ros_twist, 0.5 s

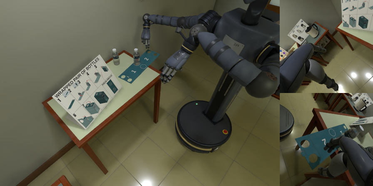R 241 -667 75, 0 0 -100, 60 80 0, 54, tips 15 12 124, 23 81 125, 6 81 125, -10 40 66, -21 39 60. L 508 -24 382, 0 0 -100, -100 0 0, 96, tips 15 12 123, 21 -106 124, 4 -106 125, -13 -107 122, -28 -104 102. Base. Camera 928 425 981, -29 -56 -78, -86 51 -5

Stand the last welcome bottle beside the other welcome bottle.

right_twist: {linear: {x: 0.134, y: -0.003, z: 0.073}, angular: {x: 0.00, y: 0.00, z: -0.35}}
right_gripper: {position: 0.054}
right_thumb: {thumb_x: 0.000, thumb_y: 0.000, thumb_z: 0.000}
right_index: {index_x: 0.000, index_y: 0.000, index_z: 0.000}
right_middle: {middle_x: 0.000, middle_y: 0.000, middle_z: 0.000}
right_ring: {ring_x: 0.000, ring_y: 0.000, ring_z: 0.000}
right_little: {little_x: 0.000, little_y: 0.000, little_z: 0.000}
left_twist: {linear: {x: 0.000, y: 0.000, z: 0.000}, angular: {x: 0.00, y: 0.00, z: 0.00}}
left_gripper: {position: 0.096}
left_thumb: {thumb_x: 0.000, thumb_y: 0.000, thumb_z: 0.000}
left_index: {index_x: 0.000, index_y: 0.000, index_z: 0.000}
left_middle: {middle_x: 0.000, middle_y: 0.000, middle_z: 0.000}
left_ring: {ring_x: 0.000, ring_y: 0.000, ring_z: 0.000}
left_little: {little_x: 0.000, little_y: 0.000, little_z: 0.000}
cmd_vel: {linear: {x: 0.000, y: 0.000}, angular: {z: 0.000}}
